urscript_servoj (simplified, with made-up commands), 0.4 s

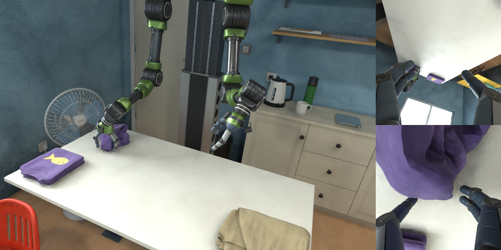R joints 1 2 77 -41 -71 -95, 480 -292 29, 0 0 -100, -26 97 0, 83, tips 0 -51 146, 12 50 147, -12 49 147. L joints 28 16 101 29 -88 -169, 555 338 297, 0 -56 -83, 93 31 -20, 92, tips 0 55 146, 12 -54 146, -12 -54 146. Torso joints 768. Base. Camera 1487 611 798, -83 -36 -42, -42 90 7
right: servoj([0.0099, 0.0340, 1.3426, -0.7099, -1.2447, -1.6541])
right: rq_move(87)
right: set_thumb([0.000, -0.051, 0.146])
right: set_index([0.012, 0.050, 0.147])
right: set_middle([-0.012, 0.049, 0.147])
left: servoj([0.4952, 0.2747, 1.7573, 0.5116, -1.5346, -2.9501])
left: rq_move(69)
left: set_thumb([0.000, 0.055, 0.146])
left: set_index([0.012, -0.054, 0.146])
left: set_middle([-0.012, -0.054, 0.146])
set_torso([0.768])
set_base([0.000, 0.000, 0.0000])

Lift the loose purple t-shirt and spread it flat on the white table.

right: servoj([0.0092, 0.0418, 1.3054, -0.7176, -1.2226, -1.6327])
right: rq_move(86)
right: set_middle([-0.012, 0.050, 0.147])
left: servoj([0.5087, 0.2785, 1.7448, 0.5464, -1.5363, -2.9735])
left: set_thumb([0.000, 0.055, 0.145])
set_base([0.000, 0.000, -0.0001])
